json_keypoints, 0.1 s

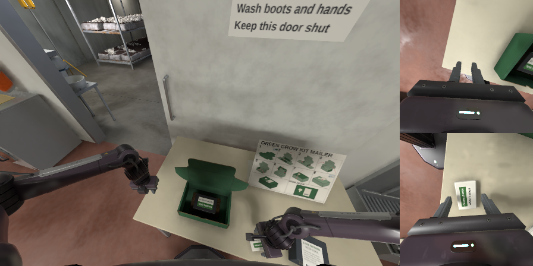R 213 -274 44, 0 0 -100, 100 9 0, 71. L 403 247 141, 0 0 -100, 0 -100 0, 24. Base. Head 0 45. Camera 136 -1 819, 71 0 -71, 0 -100 0
{"right": {"points": [213.6, -274.0, 163.8, 167.9, -277.5, 43.8, 259.0, -269.7, 43.7]}, "left": {"points": [402.7, 246.9, 261.3, 402.8, 224.5, 141.4, 402.9, 268.6, 141.3]}, "base": [0.0, 0.0, 0.000], "head": [-0.002, 0.781]}

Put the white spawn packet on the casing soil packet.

{"right": {"points": [213.7, -274.3, 146.7, 169.3, -277.7, 26.8, 257.4, -270.2, 26.6]}, "left": {"points": [403.0, 247.1, 261.4, 403.1, 224.6, 141.5, 403.2, 268.7, 141.3]}, "base": [0.0, 0.1, 0.000], "head": [-0.001, 0.782]}
